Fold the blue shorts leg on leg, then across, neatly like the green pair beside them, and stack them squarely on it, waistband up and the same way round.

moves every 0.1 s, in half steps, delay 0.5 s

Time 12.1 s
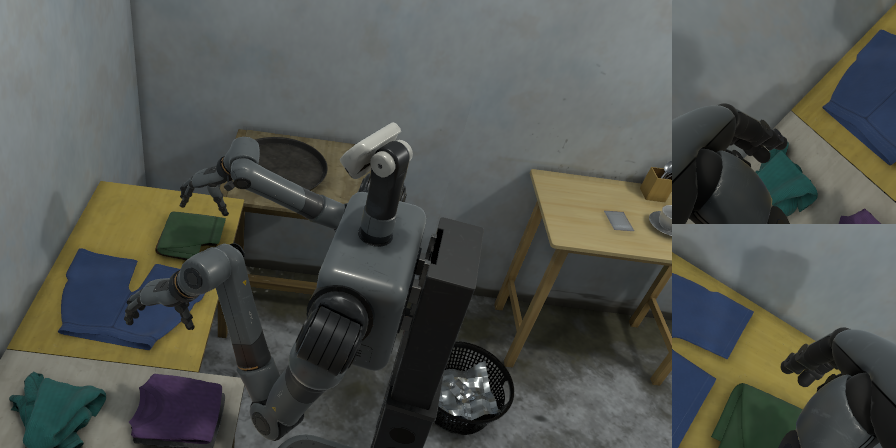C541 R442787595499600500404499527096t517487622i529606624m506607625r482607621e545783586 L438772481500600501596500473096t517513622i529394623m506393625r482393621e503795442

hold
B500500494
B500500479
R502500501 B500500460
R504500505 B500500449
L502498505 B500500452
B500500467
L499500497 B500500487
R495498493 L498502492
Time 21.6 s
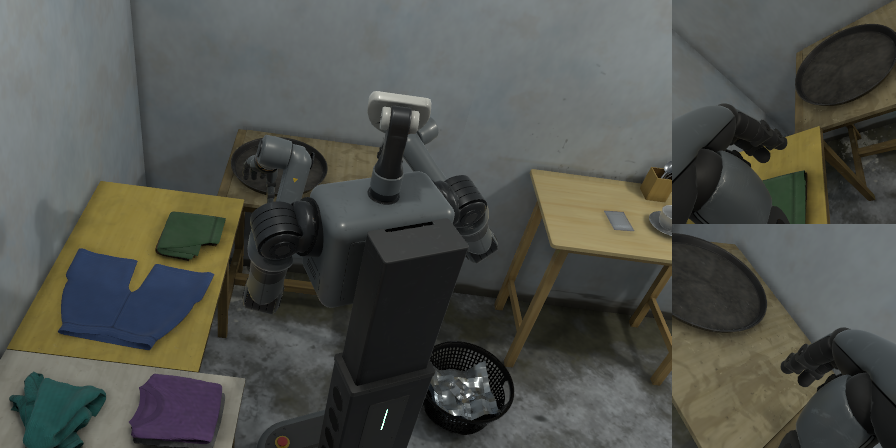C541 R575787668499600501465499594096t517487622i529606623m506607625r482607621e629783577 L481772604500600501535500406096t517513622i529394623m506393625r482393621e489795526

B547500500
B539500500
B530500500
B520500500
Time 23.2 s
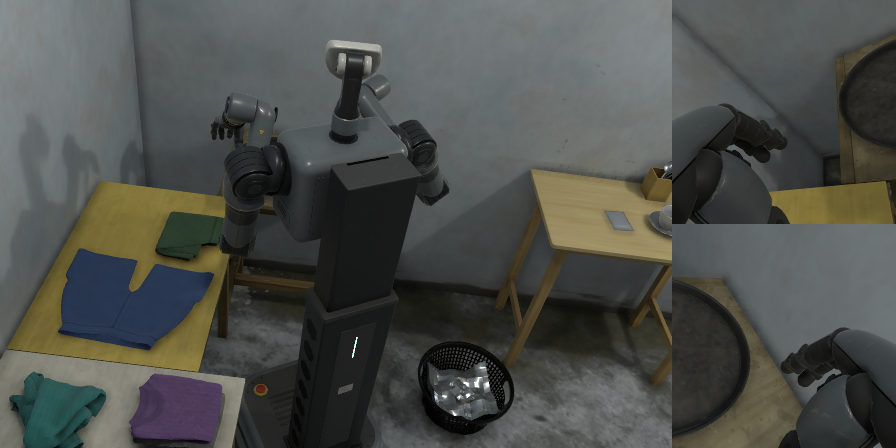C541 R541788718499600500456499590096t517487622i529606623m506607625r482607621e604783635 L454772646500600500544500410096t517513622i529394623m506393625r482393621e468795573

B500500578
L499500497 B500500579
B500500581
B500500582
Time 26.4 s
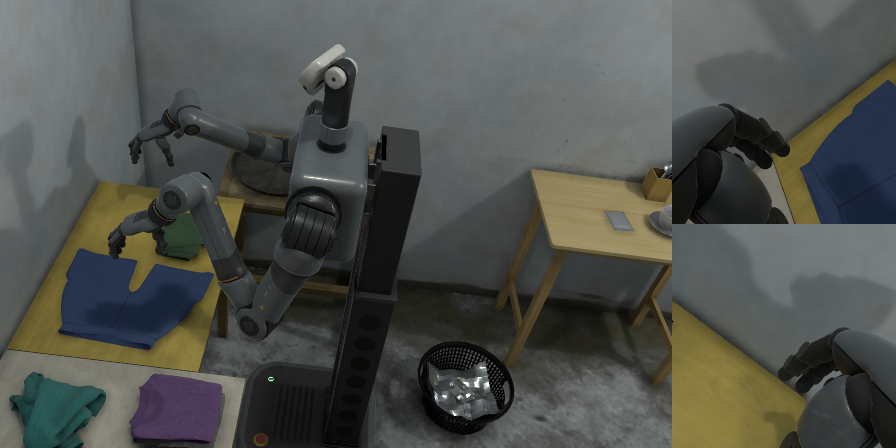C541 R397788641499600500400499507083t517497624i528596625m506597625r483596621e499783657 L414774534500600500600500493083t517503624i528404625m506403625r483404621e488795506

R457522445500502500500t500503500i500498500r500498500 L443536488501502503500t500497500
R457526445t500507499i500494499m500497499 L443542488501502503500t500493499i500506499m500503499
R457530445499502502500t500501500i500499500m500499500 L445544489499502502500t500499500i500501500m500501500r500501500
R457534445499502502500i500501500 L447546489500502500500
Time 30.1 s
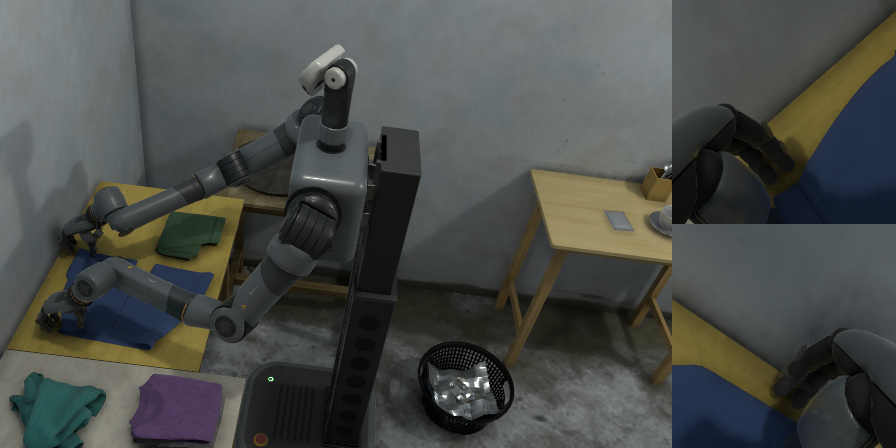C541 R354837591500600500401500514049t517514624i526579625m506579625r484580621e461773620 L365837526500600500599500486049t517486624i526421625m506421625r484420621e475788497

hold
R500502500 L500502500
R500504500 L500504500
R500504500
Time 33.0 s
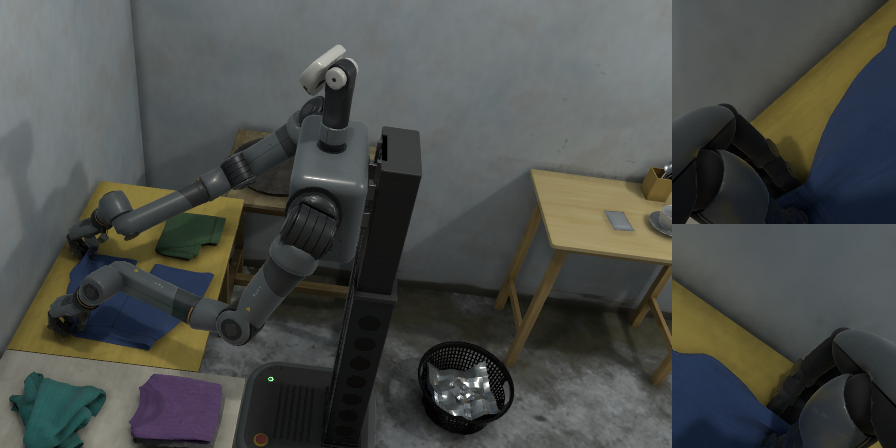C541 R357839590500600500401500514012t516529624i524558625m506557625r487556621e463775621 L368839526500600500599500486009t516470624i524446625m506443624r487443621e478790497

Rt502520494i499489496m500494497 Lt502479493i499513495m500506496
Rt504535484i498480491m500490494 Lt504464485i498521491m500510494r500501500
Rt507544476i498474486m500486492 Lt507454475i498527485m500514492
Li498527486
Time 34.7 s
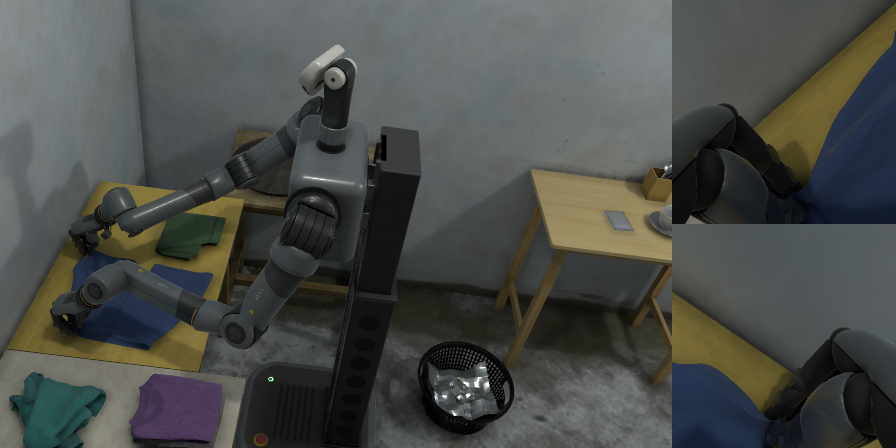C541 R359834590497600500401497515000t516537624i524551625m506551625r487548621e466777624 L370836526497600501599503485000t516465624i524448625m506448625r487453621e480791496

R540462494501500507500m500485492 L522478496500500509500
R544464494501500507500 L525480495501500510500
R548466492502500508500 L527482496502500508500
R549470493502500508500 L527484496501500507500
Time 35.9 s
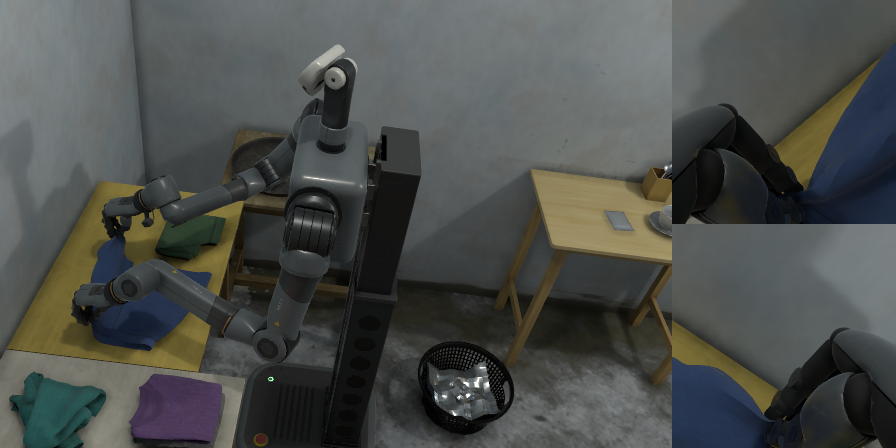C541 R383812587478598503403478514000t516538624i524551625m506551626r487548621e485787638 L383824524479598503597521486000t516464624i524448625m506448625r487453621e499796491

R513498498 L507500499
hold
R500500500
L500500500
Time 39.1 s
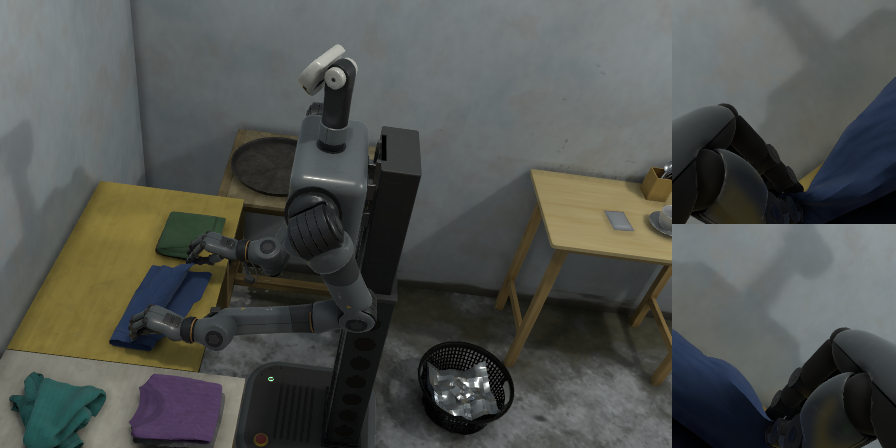C541 R436824579429569511431428510000t516538623i524551625m506551626r487548621e525790651 L412830520429570511569572490000t515463623i524448626m506447625r487453621e546790513

hold
R500502500 L500502500
R500508500501500503500 L500504500502500501500
R499512502 L498506499501500503500e497502496
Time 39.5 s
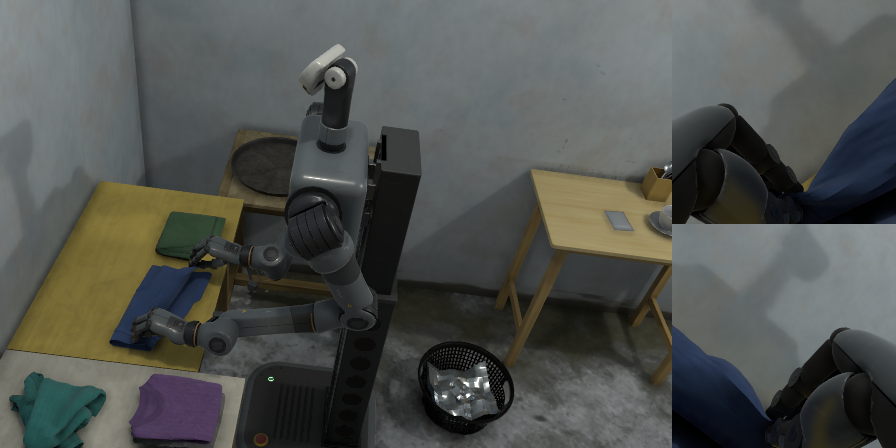C541 R438827579426567511434426510000t516538623i524551625m506551626r487548621e525790650 L413831519426567511566574490000t515463623i524448626m506447625r487453621e547790514

R499514502501500503500 L498506499500500504500e497502496
R500516500500500504500 L500508500e497502496
R500518500500500504500 L500508500501500503500e497502496
R501520503501500503500 L500508500500500504500e497502496
R501520503501500503500 L499508502500500504500e496502498
R500518500500500504500 L499508502500500504500e497502496
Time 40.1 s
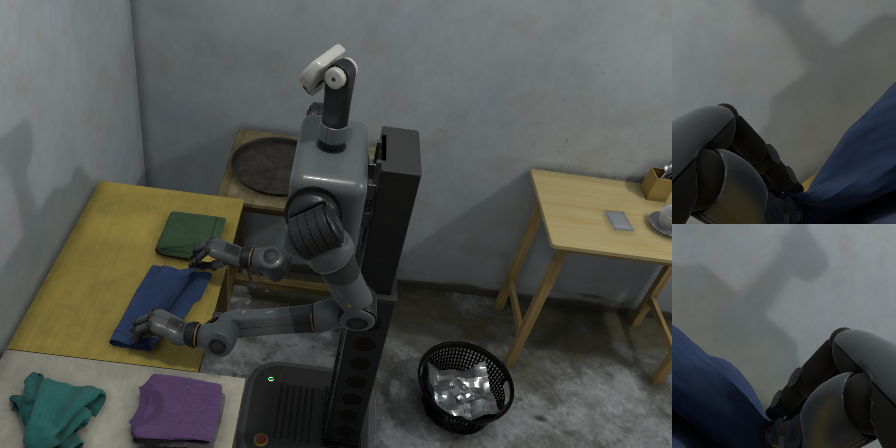C541 R438828579426566511435425510000t516538623i524551625m506551626r487548621e525790650 L413832519426566511565575490000t515463623i524448626m506447625r487453621e546790514

R500516500 L500508500501500503500e498502495
R502512501501500503500 L500504500501500503500e498502495
R502508501 L500502500e498500495
R500506500 L500502500e500500496
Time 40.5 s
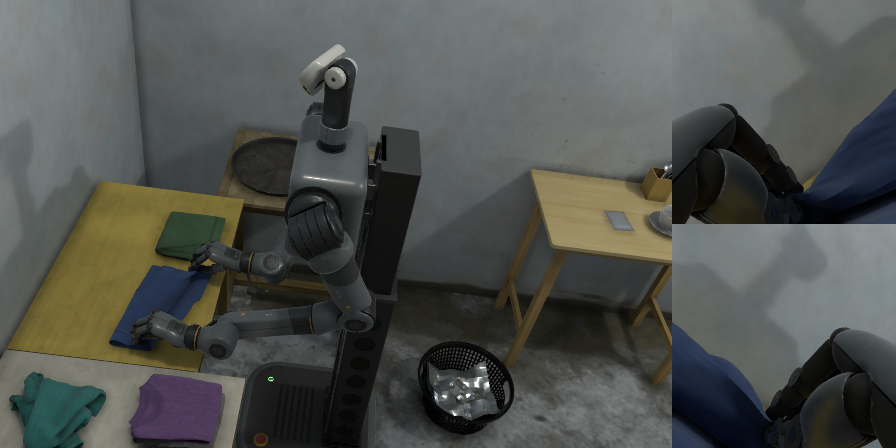C541 R438832579424564511437423509000t516538623i524551625m506551626r487548621e524791649 L413833520424564511563577490000t515463623i524448626m506447625r487453621e546790513

hold
hold
hold
R496492503501500498500 L498498499
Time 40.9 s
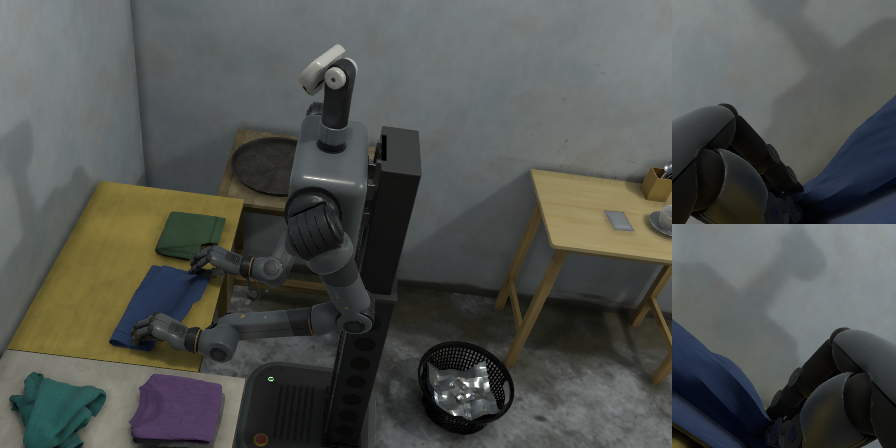C541 R438835579422562511439421509000t516538623i524551625m506551626r487548621e523792647 L413835520422562512561579491000t515463623i524448626m506447625r487453621e545791512

R492484502499500497500 L498496499499500497500
R490478501500500496500 L498492499500500496500e504498493
R487474502498500495500 L498492499500500496500e505498491
R483468502498500495500 L496490500498500495500e504500493
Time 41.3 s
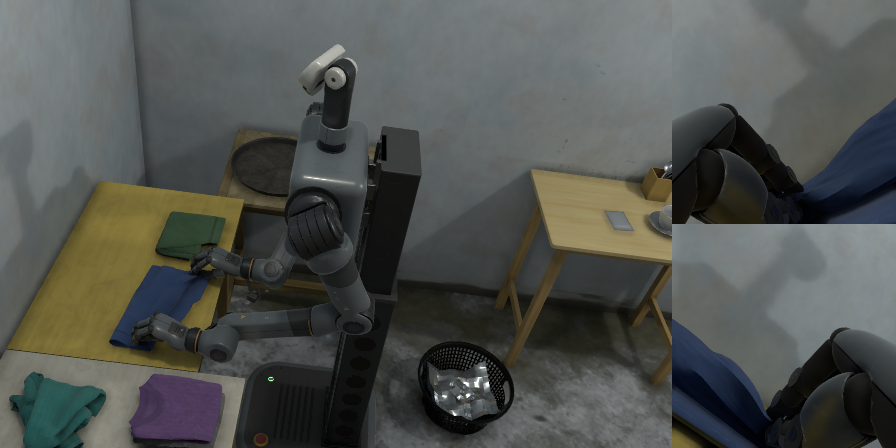C541 R438836579422561512439421509000t516538623i524551625m506551626r487548621e523792647 L413835520422562512561579491000t515463623i524448626m506447625r487453621e545791512

R480466503499500493500 L495488502498500492500e503500495
R476462503499500493500 L493486501500500491500
R472460505499500493500 L493486501500500491500
R468460505499500490500 L490486501499500490500
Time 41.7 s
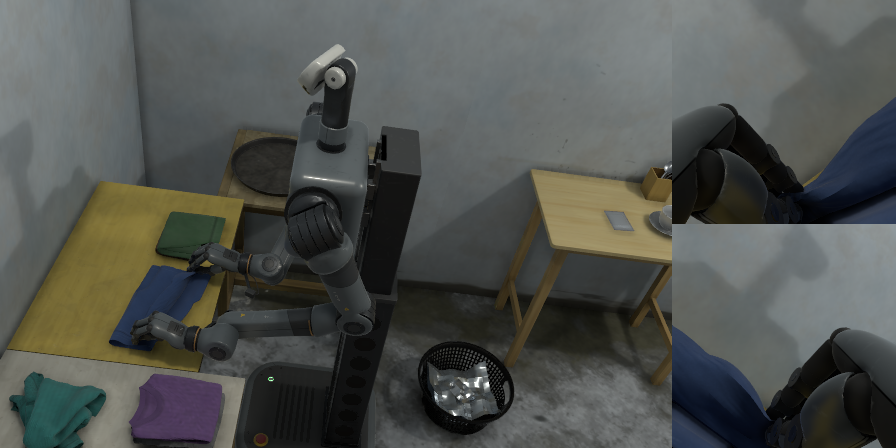C541 R436833579424564511437423509000t516538623i524551625m506551626r487548621e523791648 L412834520424564512563577491000t515463623i524448626m506447625r487453621e545791511

R466460504499500490500e486498506 L487484502497500489500
R461460504499500488500e481498501 L486482501498500487500
R458460507499500486500e481500497 L483482502498500487500
R458462507499500486500e480504494 L481484501498500487500
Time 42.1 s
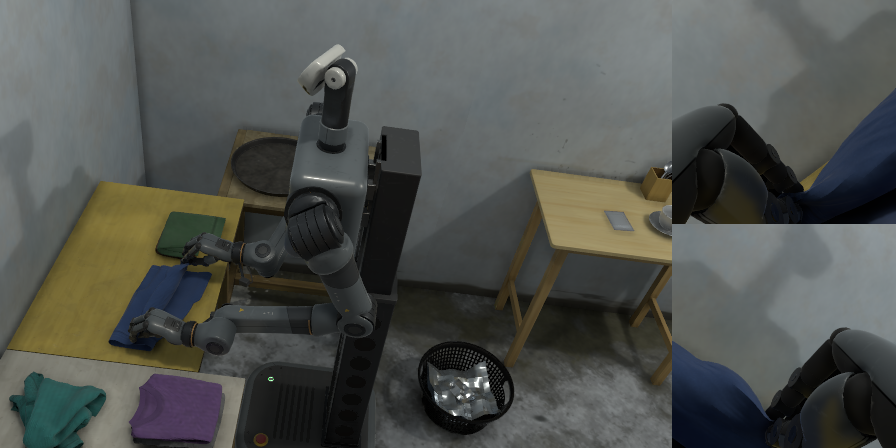C541 R432825580427568511433426510000t516538623i524551625m506551626r487548621e523790650 L411831520428568511567573490000t515463623i524448626m506447625r487453621e546791510

R456464506498500487500e477504492 L481484501499500486500
R459468505498500487500e473504490 L481484501498500487500e479508489
R460472506497500489500 L480486503498500487500e477508488
R462474507499500490500 L483488502499500490500e480508491
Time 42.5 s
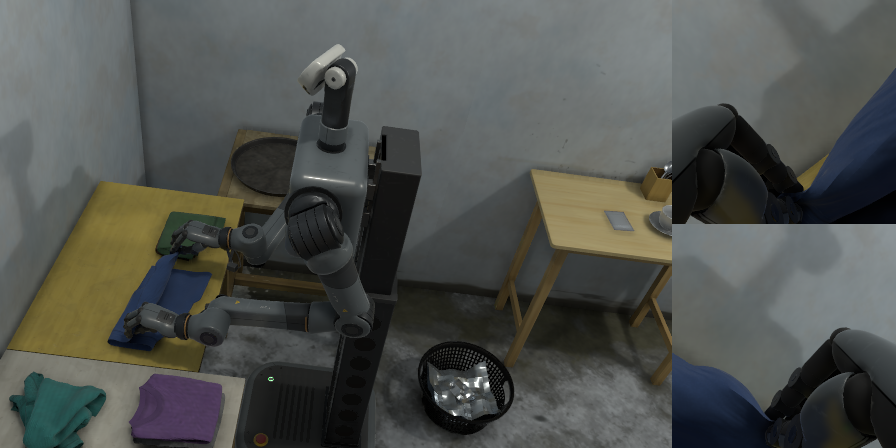C541 R424816581434574510427433511000t516538623i524551625m506551626r487548621e520790651 L409828520434574510574567489000t515463623i524448625m506447625r487453621e544791510

R465478506500500491500 L485486503498500492500e480508494
R470482504499500493500 L487490502499500493500e482508491
R478486504498500495500 L488492501498500495500e484506487
R490492501 L494496499499500497500e491502491
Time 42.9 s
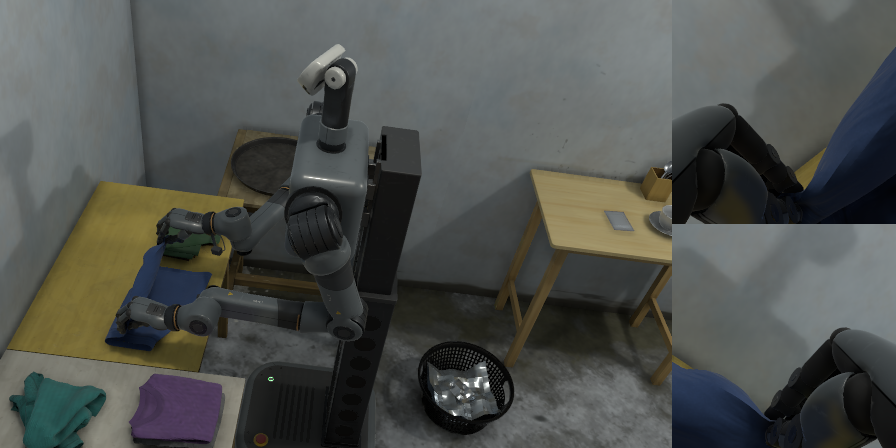C541 R415809582441581508420441511000t516538623i524551625m506551626r487548621e515791650 L405825521442581509580559488000t515463623i524448625m506447625r487453621e540793509

R497496501 Le497500496
hold
hold
hold
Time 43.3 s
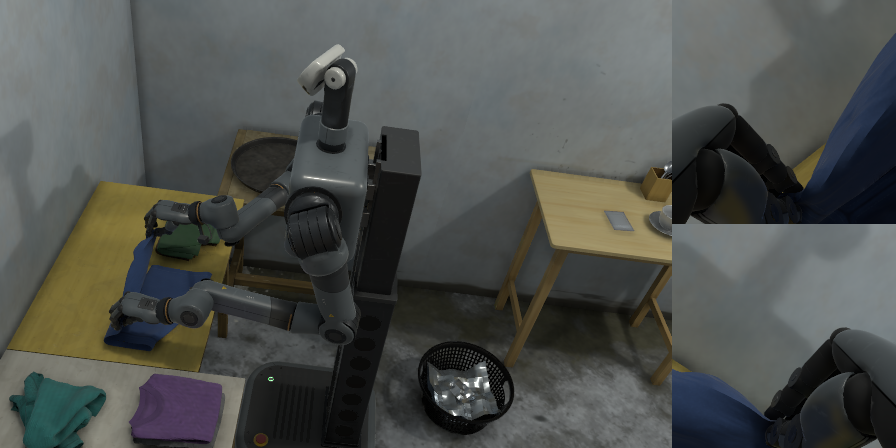C541 R408805584447584507417446512000t516538623i524551625m506551626r487548621e509791648 L402823521447584508583554488000t515463623i524448625m506447625r487453621e536795507

hold
hold
R504504500501502503500 L503502499e502500496
R509510500502502505500 L504504500501500503500e506498494
R513514498502500505500 L505506498501500507500e510496494
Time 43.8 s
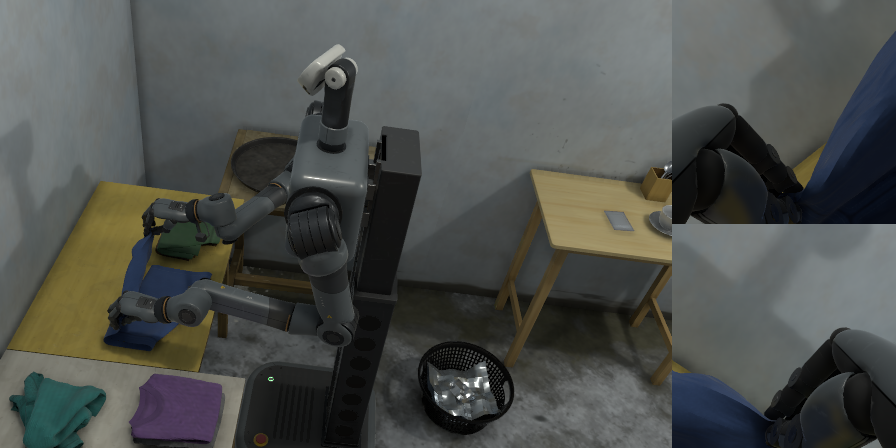C541 R407804584447585507416447512000t516538623i524551625m506551626r487548621e508791648 L401822521447585508584553487000t515463623i524448625m506447625r487453621e535795506

R517516498501500507500 L507508499500500509500e512496499
R519520499501500507500 L509508500500500509500
R522522498501500510500 L510508499502500508500
R522524496501500512500 L510508499503500511500
R525528495501498512500 L510510499502500513500
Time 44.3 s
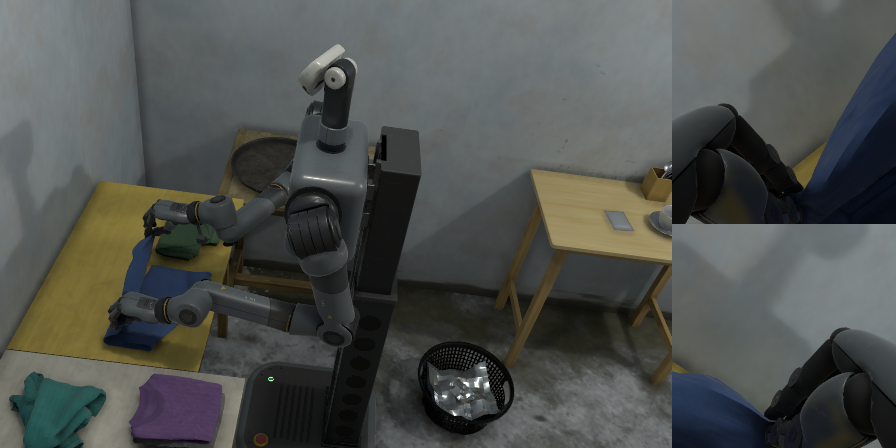C541 R407805584446584508417446513000t516538623i524551625m506551626r487548621e509791648 L402823521447584508584554487000t515463623i524448625m506447625r487453621e535795505

R525526495502498513500 L510512499501500512500
R527528496502500513500 L512512499502500513500
R527530496502500513500 L513512498502500513500
R529530497502500513500 L513512498502500513500
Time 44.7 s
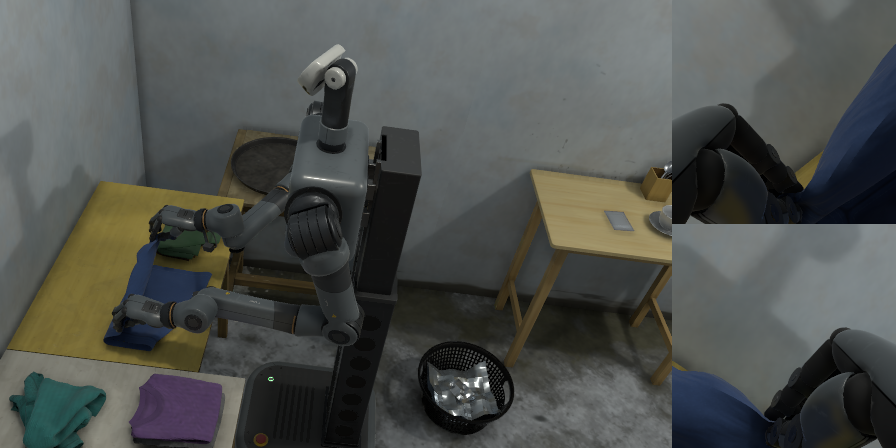C541 R411809583442581509420441512000t516538623i524551625m506551626r487548621e512791649 L403824521442581508580559488000t515463623i524448625m506447625r487453621e538794506

R529528497501500512500 L512512499502500513500
R528528495501500512500 L510512499501500512500
R525526495501500512500 L510512499501500512500
R525524495501500510500 L510510499503500511500e506498494
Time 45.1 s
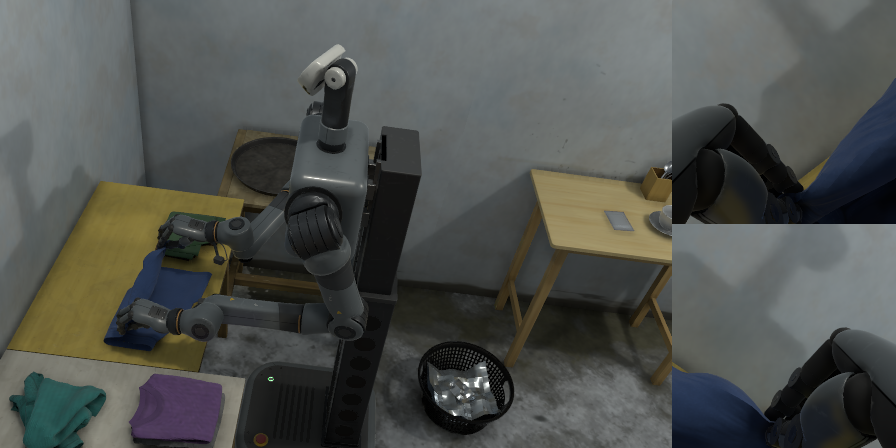C541 R416814582434575510426433511000t516538623i524551625m506551626r487548621e516791650 L405826521435575510574566489000t515463623i524448625m506447626r487453621e541793509

R524522497501500510500 L510508499501500510500e504498488
R520520497501500510500 L508506498500500509500e502500492
R518520496502500508500 L508508498501500507500
R517516498502500505500 L505508498501500507500
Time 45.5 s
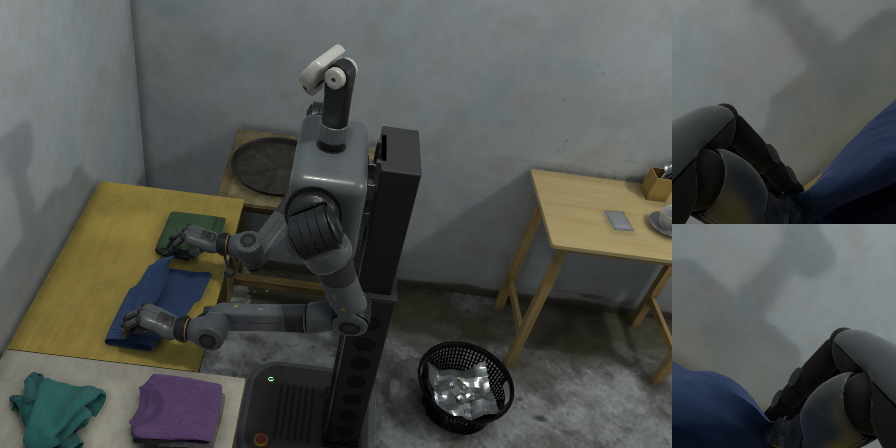C541 R423821581427567511434426510000t516538623i524551625m506551626r487548621e519791650 L408829520427568511567574490000t515463623i524448625m506447626r487453621e543792512

R514512499500500504500 L504506500501500507500e499500490
R510510499500500504500 L503502499e500500487
R505506498
L500500500
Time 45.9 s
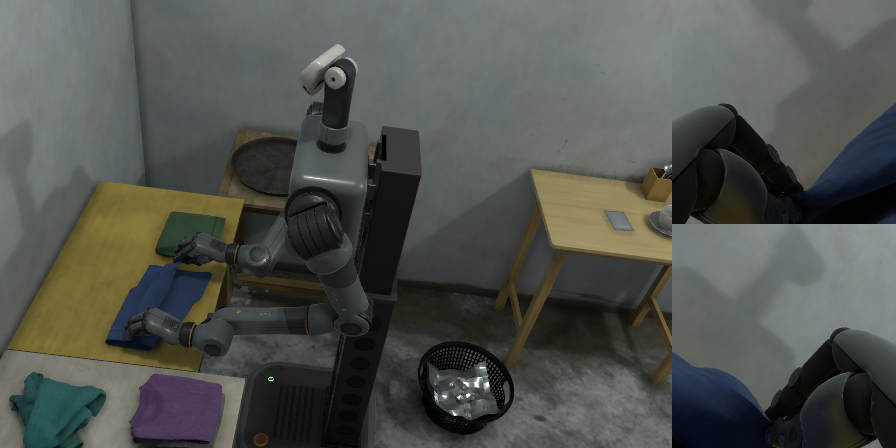C541 R428826581421561511440421509000t516538623i524551625m506551626r487548621e520791649 L409831520422561511561579491000t514463623i524448625m506447626r487453621e544791511

hold
hold
R504504500 L502502501
R509510500 L504504500
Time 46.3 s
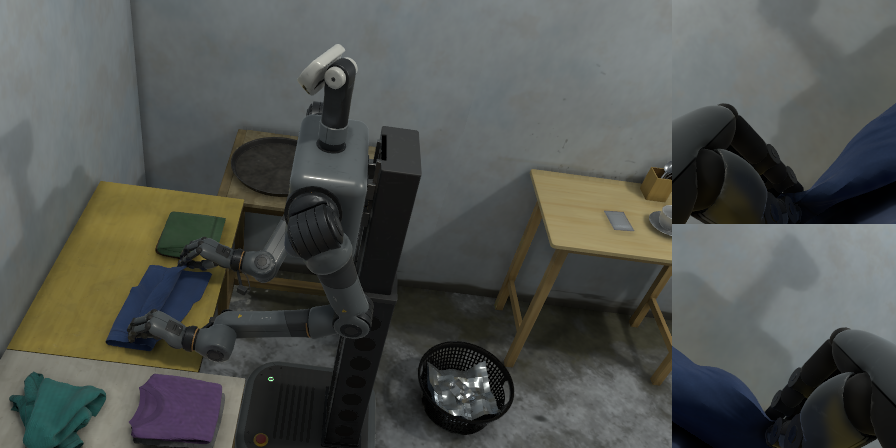C541 R430829580419558512443418509000t516538623i524551625m506551626r487548621e520791648 L410832520419558512557582491000t514463623i524448625m506447626r487453621e544791509

R513512500 L507506499
R516514500 L509506500499500497500
R517516498 L509506500
R516516500 L509506500499500497500
R513514500 L507506499
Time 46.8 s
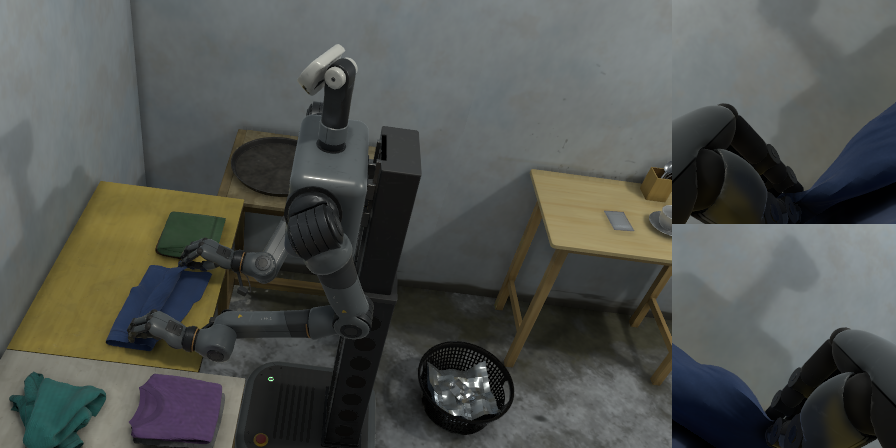C541 R431830580419557512443418508000t516538623i524551625m506551626r487548621e520791648 L410832520419558512557582491000t514463623i524448625m506447626r487453621e544791509

R511510501 L504504500501500498500
R507506499
hold
R500500500 L500500500
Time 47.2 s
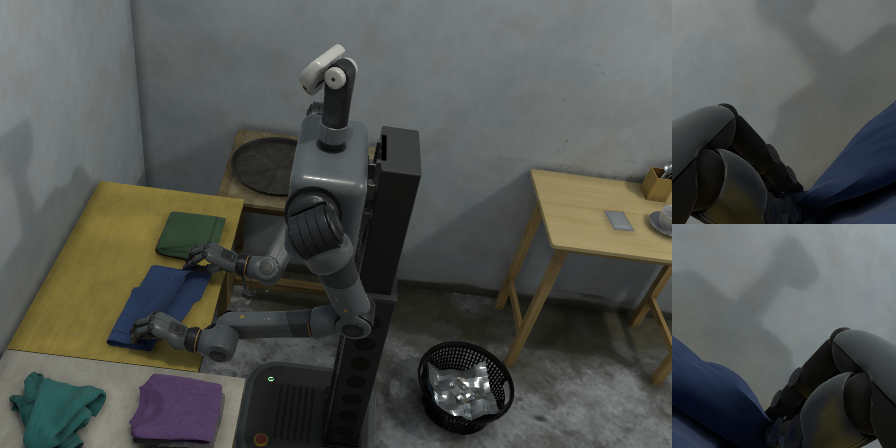C541 R434833580419557512443418508000t516538623i524551625m506551626r487548621e522792647 L412833520420559512558581491000t514463623i524448625m506447626r487453621e545791509

hold
Ri498474487 Lt508460478i498528486r500499500
R500498500t505527487i499486493m500494495r499507502 L501498498499500497500t506473487i499516492m500506495r499492501
R500496500501500498500t502500498i501510501m500512499r499515501 L501496498t504499498i501494499m500488499r498482502
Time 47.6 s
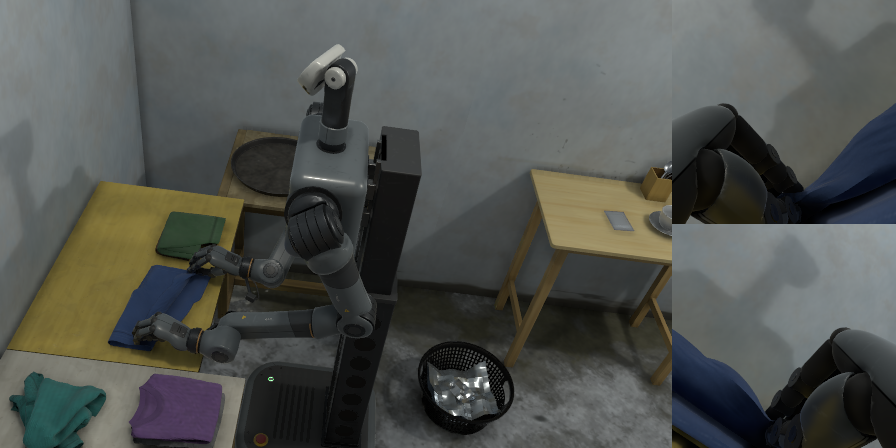C541 R437835580419557512443418508000t516538623i524551625m506551626r487548621e522792647 L413834520421560512559580491000t514463623i524448625m506447626r487453621e546790509

R500494500500500496500t501480500i502523500m500523499r498526502 L502494501499500497500t503519500i502479500m500482499r498472501
R500494500t501474501i502522500r498519500 L502494501t503525501i502476499m500479499r498481499
R502494501499500497500t500478501i502518498m500516499r499509499 L500494500499500497500t501523501i502479499
R502494501499500497500t500491500i501508499m500507500r499507498 L500496500t500509500i501491499m500493500r500495499
R501496498499500497500t500499500 L502496501499500497500t500501500i500499500
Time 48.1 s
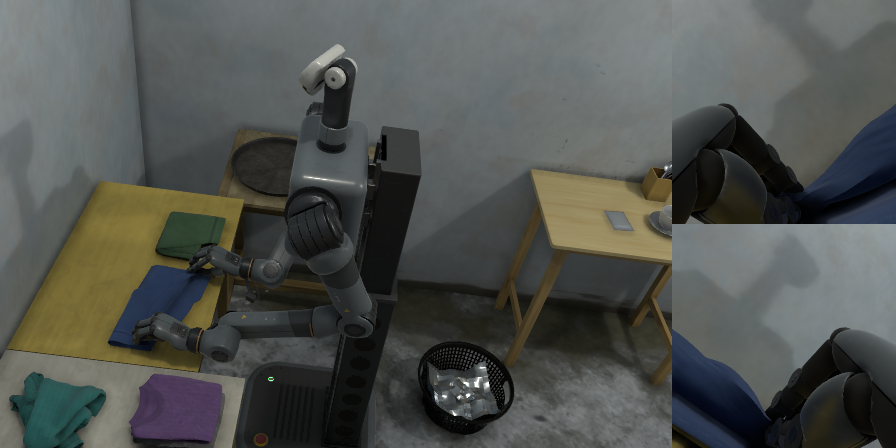C541 R437835580419557512443418508000t516538623i524551625m506551626r487549621e522792647 L413834520421561512560580491000t514462623i524448626m506446626r487451621e546790509

R501496498499500497500 L503494499500500496500
R501494498499500497500r500501500 L501494498
R502494501i500499500 L500496500
R502494501499500497500 L500494500499500497500
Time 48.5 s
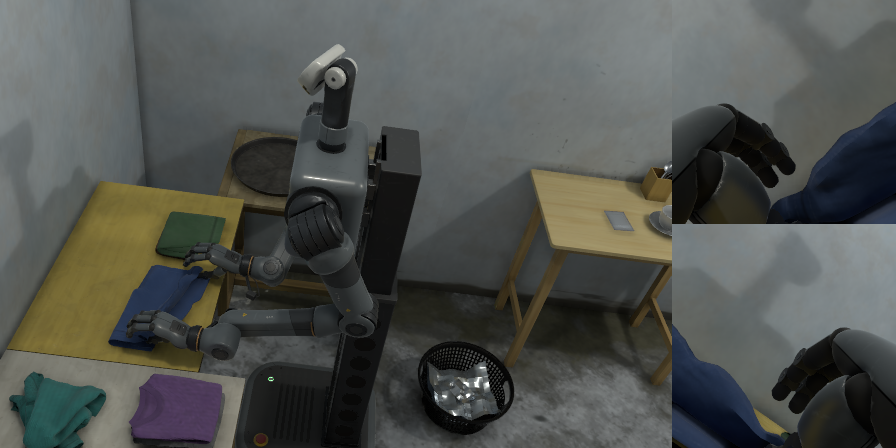C541 R437834580420559512441419508041t517517624i526575625m506574625r485572622e523791648 L414833520422562511561578491043t517483623i526424625m506424624r485426621e547790510

R500496500500500496500 L502494501
R500494500 L502494501499500497500
R502494501501500498500 L500494500499500497500
R502496501499500497500 L500494500500500496500
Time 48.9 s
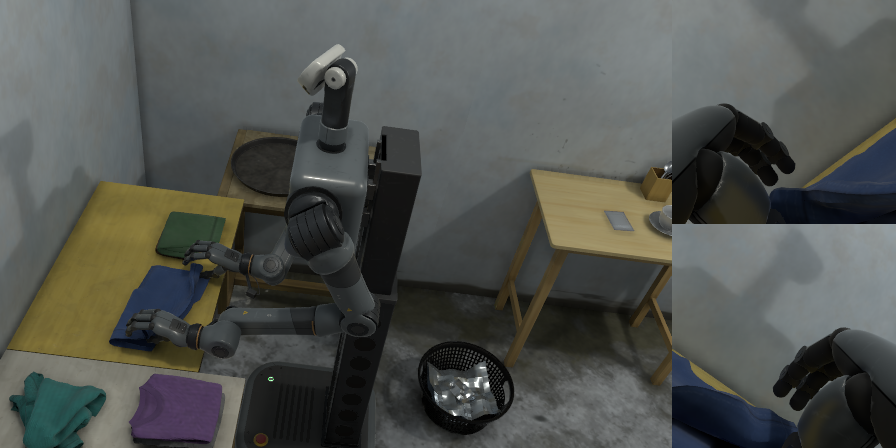C541 R437833580422561511439421509045t517516623i526578625m506578625r485578621e524791648 L414832520424564511563577491046t517484623i526423625m506422624r485423621e547790510

R500496500499500497500
L500498500
hold
hold
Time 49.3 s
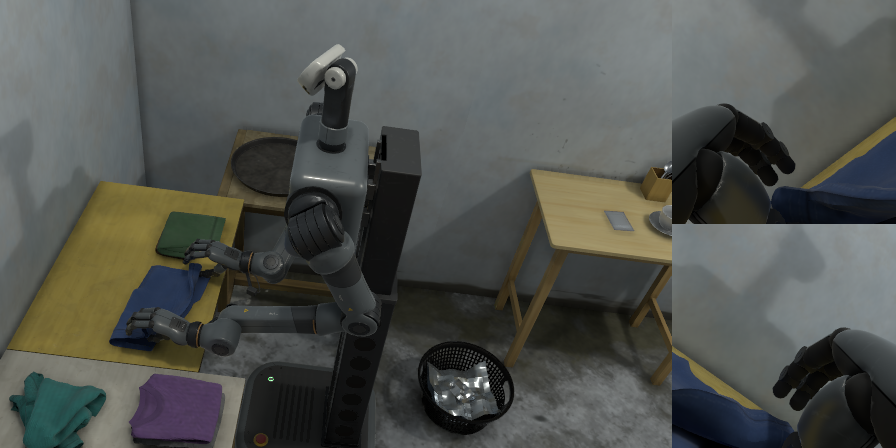C541 R437832580423563511438422509045t517516624i526577625m506578625r485577621e525791649 L414831520425566511565575490046t517484623i526423625m506422624r485423621e548789510

hold
R501500498498500495500t500494500i501506500m500505500r499506500 L503498499500500496500t500505500i501494500m500495500r499494500
R501500498499500490500t500489500i501511500m500511500r499511500 L503498499499500493500t500511500i501489500m500489500r499489500
R500500500499500488500t500484500i501516500m500516500r499515500 L502498501497500489500t500516500i501485500m500485500r499484500
R498502499499500486500t500487500i501512500m500513500r499512500 L504498502499500486500t500513500i501488500m500488500r499488500
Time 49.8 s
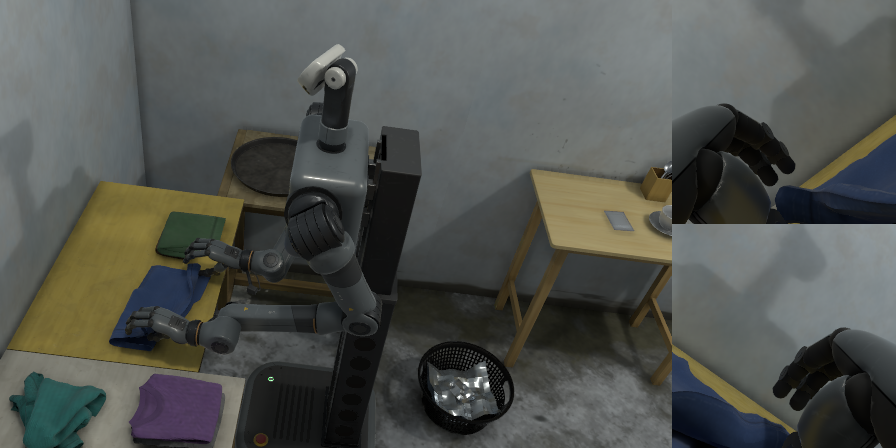C541 R438831580424564511437423509045t517516624i526577625m506578625r485577621e525791649 L414830520426567511566574490046t517484623i526423625m506422624r485423621e549789510

R498502499496500482500 L504496502498500483500
R499500497497500480500e504500502 L504496502496500482500
R499502497498500478500 L504496502497500480500
R499502497496500478500 L504496502498500478500
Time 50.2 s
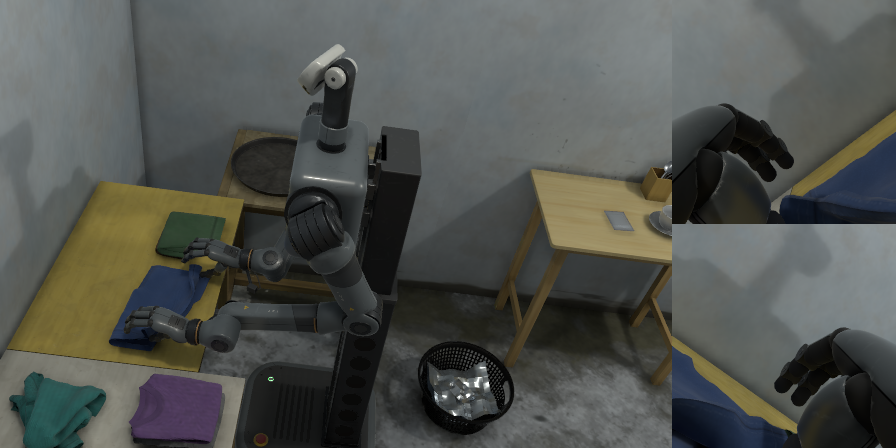C541 R438831580426567511434426509055t517511624i527583625m506583625r484583621e526790649 L415830520428569511568572490056t517489623i527417625m506417625r484417621e549789510

R499502497495502475500 L504494502496500478500
R497500496496502473500 L504496502497500476500e491504488
R496498498496500473500 L504496505497500476500e486508475
R496498498496500473500 L504494505495500475500e482510465
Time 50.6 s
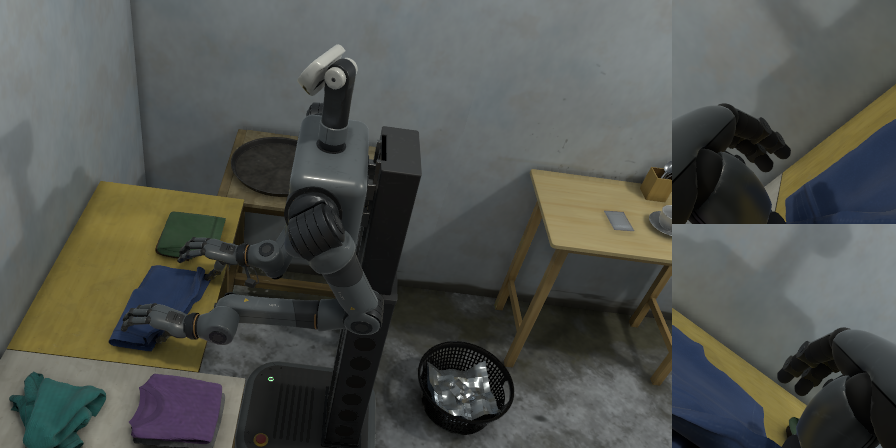C541 R438832579437577509423437511080t517498624i528595625m506595625r483595621e527790650 L416830520439579509578562488080t517502623i528405625m506405625r483405621e550788510

R496498498497500471500 L503494504496500473500e474512459
R497498496497500471500 L502494505498500474500e470512454
R496498495496500473500 L503496506495500475500e465510452
R496498495496500473500 L504496505495500475500e460510451
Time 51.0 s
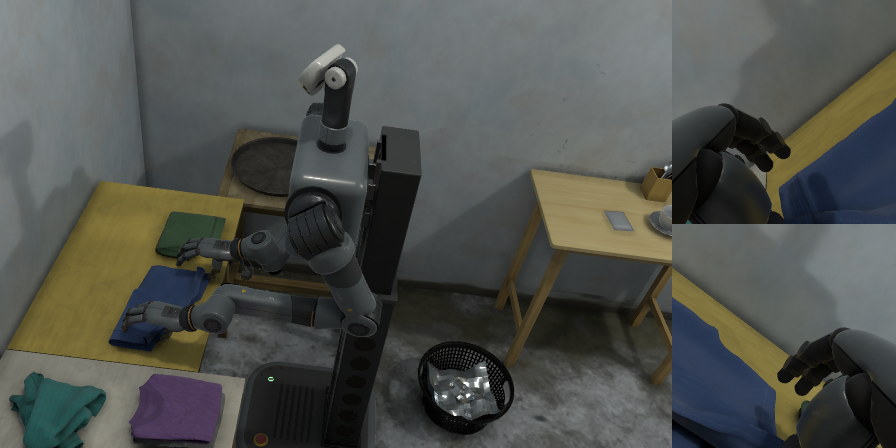C541 R438833579454588507413453513081t517498624i528595625m506595625r483595621e529791648 L417829521454588507588547487080t517502623i528405625m506405625r483405621e548789509

R496498498496500473500 L504496505497500476500e458508455
R496500498495500475500 L503496504496500478500
R497502496497500480500 L503498504498500483500
R499502497499500488500 L503502504499500490500
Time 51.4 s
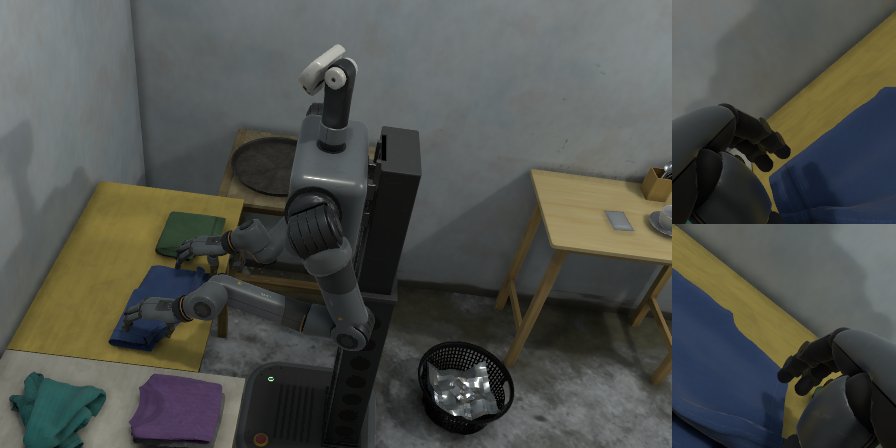C541 R438833578474596504405473514081t517498624i528595625m506595625r483595621e528792646 L419829522472596505595528486081t517502623i528405625m506405625r483405621e543792501

R503506499501500494500 L504504502498500495500
R503510499500500496500 L504506502
R503510499499500497500 L504508502501500498500
R501510498499500497500 L502510501501500498500
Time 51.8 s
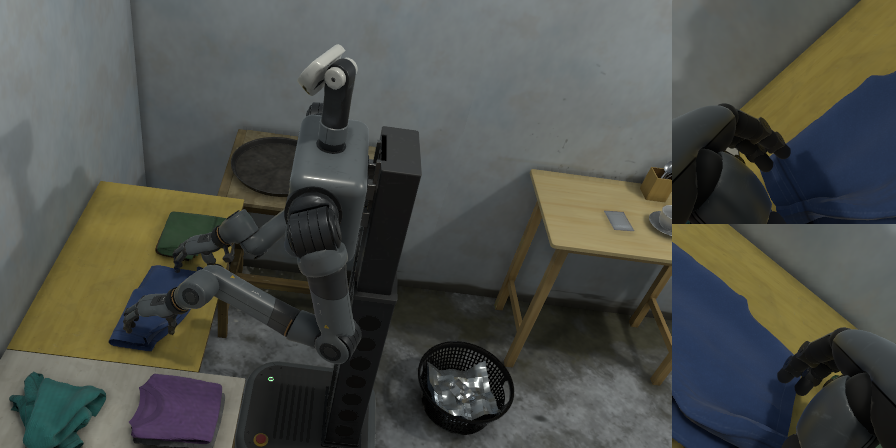C541 R438833577493600501401493514081t517498624i528595625m506595625r483595621e525794642 L420828522489599501598511486081t517502623i528405625m506405625r483405621e535794492

R502510501499500497500 L502508501499500497500
R500506500 L503506499
hold
hold
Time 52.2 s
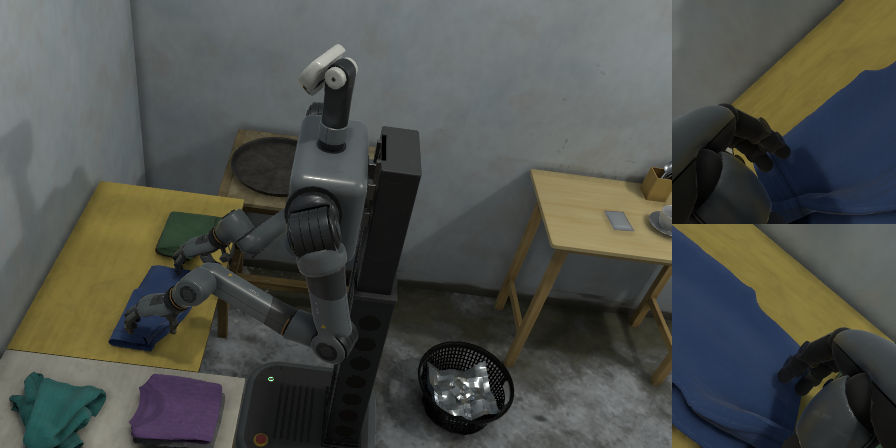C541 R438834577498600501401498514081t517498624i528595625m506595625r483595621e524794640 L421829523493600501599507486081t517502623i528405625m506405625r483405621e533794493

hold
R504500500 L500502500
R509500500 L501502498
R512500499e502498505 L504502497
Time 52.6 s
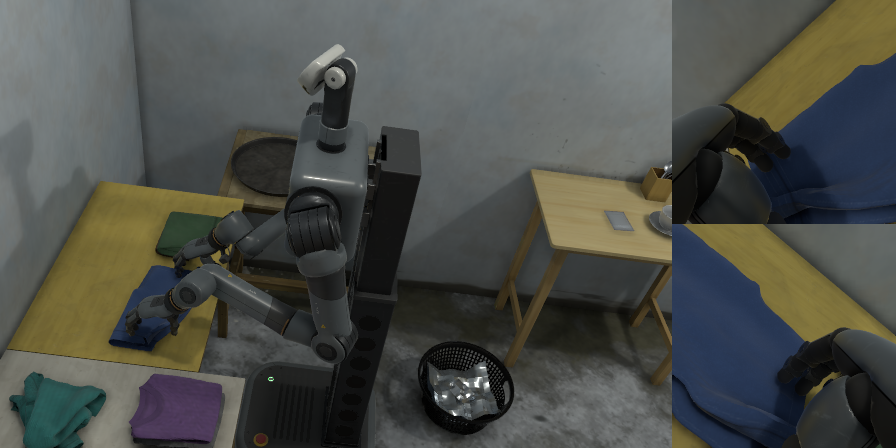C541 R438836577499600500401499514081t517498624i528595625m506595625r483595621e524794640 L422831523495600501599505486081t517502623i528405625m506405625r483405621e533794493

R513500498 L505504498
R514498499 L505506498
R517498498 L506506497
R519498499 L509504496
R521500500 L511504497
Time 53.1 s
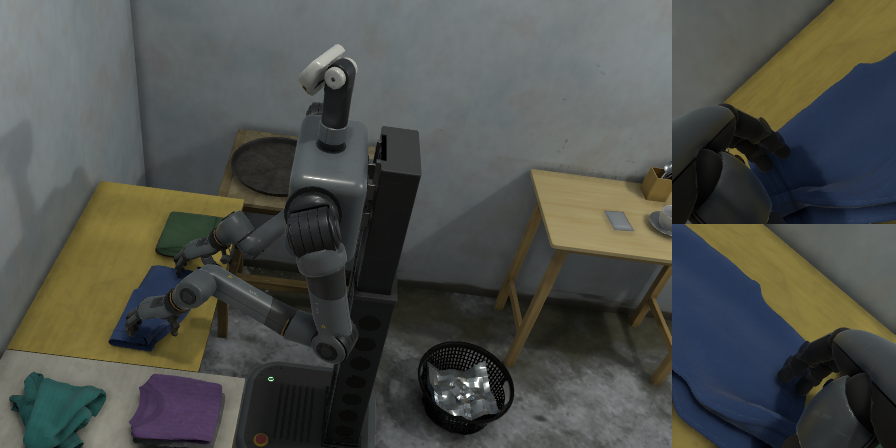C541 R439836577499600500401499514081t517498624i528595625m506595625r483595621e525794640 L422831523495600501599505486081t517502623i528405625m506405625r483405621e533794493

R522500498 L511506497
R522498498 L511506497
R522498498 L514504496
R521498500 L516504495
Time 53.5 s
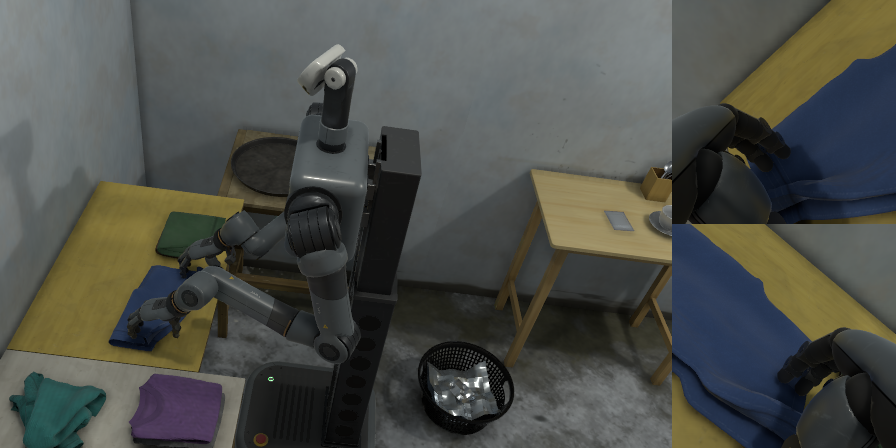C541 R443836576499600500401499514081t517498624i528595625m506595625r483595621e526794641 L423832522495600501599505486081t517502623i528405625m506405625r483405621e534794492

R521496500 L517504493
R522496501 L517502493
R522498498 L517502493
R520500497 L516504495
